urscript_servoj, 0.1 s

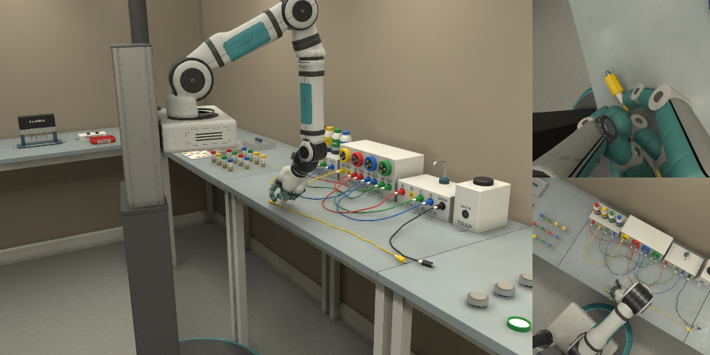R joints 3 55 124 63 40 1, 352 132 30, -26 59 -77, 31 -70 -64, 19, tips 0 30 93, 15 -5 146, -3 -8 132, 7 -12 111, -16 -5 146. Torso joints 767. Base. Camera -125 -1477 578, 25 93 -27, 96 -27 -3
servoj([0.0473, 0.9537, 2.1727, 1.0965, 0.7051, 0.0208])
rq_move(225)
set_thumb([0.000, 0.030, 0.093])
set_index([0.015, -0.005, 0.146])
set_middle([-0.003, -0.008, 0.132])
set_ring([0.007, -0.012, 0.111])
set_little([-0.016, -0.005, 0.146])
set_torso([0.767])
set_base([0.000, 0.000, 0.0000])

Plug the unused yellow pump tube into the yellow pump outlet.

servoj([0.0214, 0.9853, 2.1614, 1.1338, 0.6957, -0.0057])
rq_move(222)
set_thumb([0.000, 0.028, 0.100])
set_middle([-0.004, -0.010, 0.131])
set_ring([0.010, -0.014, 0.105])
set_base([0.000, 0.000, -0.0001])
